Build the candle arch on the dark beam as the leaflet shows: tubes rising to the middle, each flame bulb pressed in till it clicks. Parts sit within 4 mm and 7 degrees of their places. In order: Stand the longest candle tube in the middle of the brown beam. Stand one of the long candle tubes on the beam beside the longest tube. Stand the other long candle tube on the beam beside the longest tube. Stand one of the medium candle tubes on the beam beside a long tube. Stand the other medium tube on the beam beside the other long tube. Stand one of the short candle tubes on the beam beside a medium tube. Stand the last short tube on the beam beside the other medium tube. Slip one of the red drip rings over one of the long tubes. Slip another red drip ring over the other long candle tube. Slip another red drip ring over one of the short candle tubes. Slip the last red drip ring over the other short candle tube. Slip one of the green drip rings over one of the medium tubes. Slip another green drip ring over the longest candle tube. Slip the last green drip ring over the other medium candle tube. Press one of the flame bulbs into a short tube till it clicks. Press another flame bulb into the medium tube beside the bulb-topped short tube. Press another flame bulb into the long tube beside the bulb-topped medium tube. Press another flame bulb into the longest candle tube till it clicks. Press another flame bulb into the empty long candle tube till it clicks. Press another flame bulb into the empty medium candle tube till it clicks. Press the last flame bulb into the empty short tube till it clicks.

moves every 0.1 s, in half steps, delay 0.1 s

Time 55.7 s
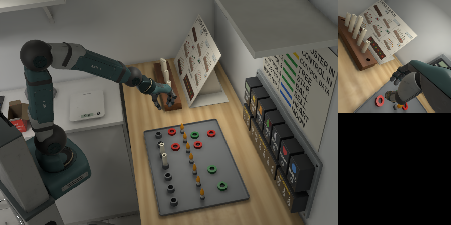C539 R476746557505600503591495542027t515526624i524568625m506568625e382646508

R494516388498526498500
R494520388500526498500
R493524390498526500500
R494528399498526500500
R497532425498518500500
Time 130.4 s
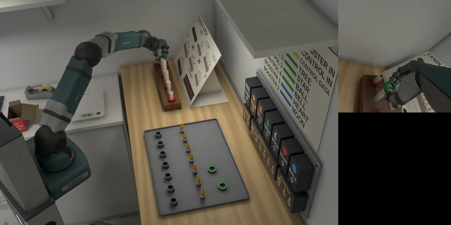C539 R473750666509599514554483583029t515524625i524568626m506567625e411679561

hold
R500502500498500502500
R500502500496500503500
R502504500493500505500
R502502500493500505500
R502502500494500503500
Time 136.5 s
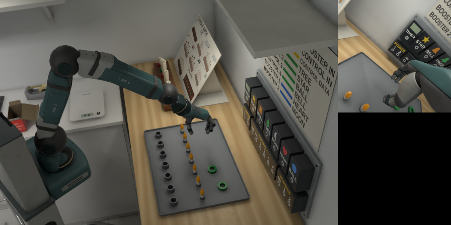C539 R512751519500600501600500507046t515517624i524577626m507578626e410653506

R530536391498520500500
R527536399498520498500
R518534422500514498500
R510528449498508500500
R505518474498504500500
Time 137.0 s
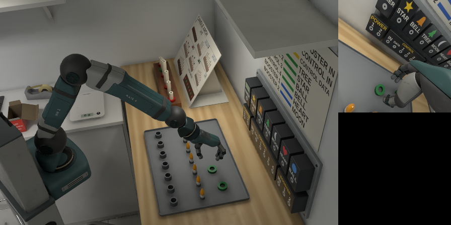C539 R518760496500600500600500491046t515517624i524577626m507578626e418657500

hold
hold
hold
R506504513500498500500
R513510526500494500500
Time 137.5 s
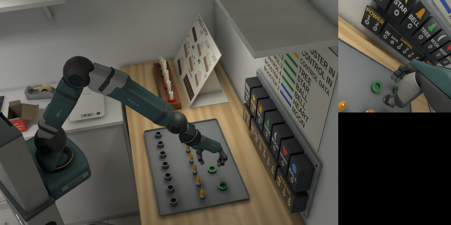C539 R519761495500600500600500491046t515517624i524577626m507578626e419658500

R513518526
R510526519500496500500t500501500i500499500m500499500
R505542511t500505499i500497499m500497499
R501552504t500505500i500495500m500495500
R500552502t500501500i500499500m500499500
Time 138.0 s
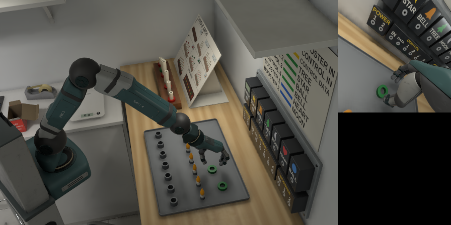C539 R521769499500600500600500494041t516519624i524575625m507576625e425661501

R500542502t500504500i500498500m500498500
R500524500i500495500m500495500
R498510500i500495500m500495500
Rt499503500i500495500m500495500
Rt499503500i500495500m500496500
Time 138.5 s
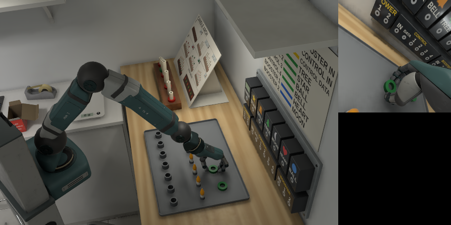C539 R522776499500600500600500494032t516524624i524571626m507570625e428664501

R500500500
R498484502t501500500i500498500m500499500
R497466506500498500500t501504499i499497499m500498499
R491450525500494500500t501509498i499496498m500496498
R484442550500490498500t501510498
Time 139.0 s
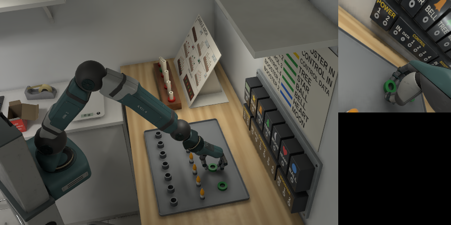C539 R521771500500600500600500495028t515525624i524569626m507567625e424661502

R476442576500486496500t501510498i499495499m500496499
R471444591500482496500t500506499i500496500m500498500
R469448601500480496500t500507499m500497500
R467452603500478496500t500508498i499495499m500496499
R467454607501478494500t501509498
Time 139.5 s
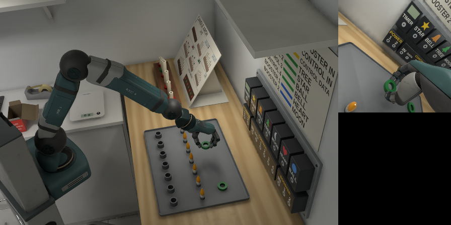C539 R514757521504600500599496510027t515526624i524569626m507567625e411654508

R467458607503478494500
R466458609503478494500
R466460609503478494500i500495499
R466460609503478494500
R464462610503478494500
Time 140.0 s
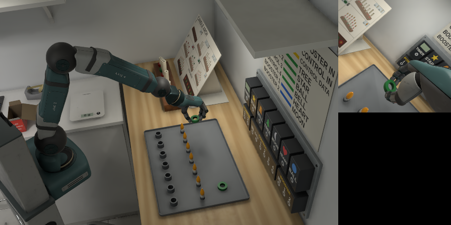C539 R505745550510599503594490531027t515526624i524569625m507567625e402650513

R464464612503478494500
R464464610505478495500
R464464610505478495500
R464464610505478495500
R464466610505478495500
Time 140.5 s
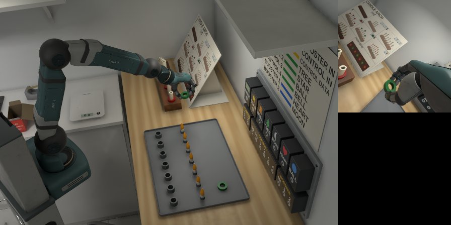C539 R497736575514599507587484547027t515526624i524569625m507567625e397649517

R464468610505478495500
R464470612505478495500
R464470612505480495500
R464472610507480495500
R462474610507480495500
